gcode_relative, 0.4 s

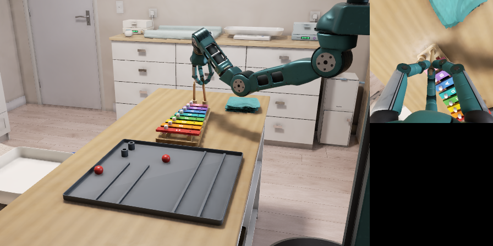R 589 -323 938, -5 -24 -97, -44 88 -20, 6, tips 0 -11 152, 10 5 152, -10 6 152. Base. Camera 186 1297 1366, 27 -89 -35, -96 -29 0

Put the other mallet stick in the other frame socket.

G91 G1 X-8.0 Y-18.3 Z-4.6 A9.1 B-3.5 C-0.2 S0.0
